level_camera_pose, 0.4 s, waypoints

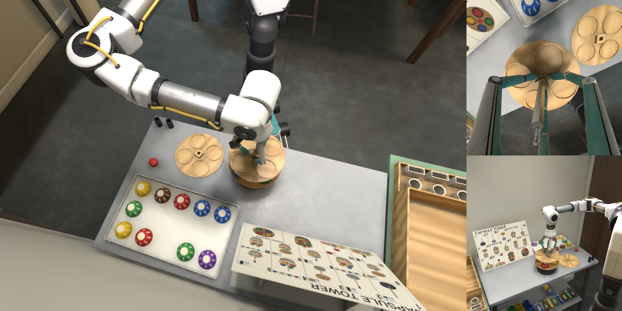R 57 737 343, 3 100 -1, -25 1 97, 37, tips 0 -25 199, 20 11 199, -23 13 200. Base. Camera 879, -1 91 41, 100 1 0
R514684336503600499475501597037t500500500i500500500m500500500 B500500500

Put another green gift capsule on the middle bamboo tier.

R514662336502600500475501597038i501502501m501500500
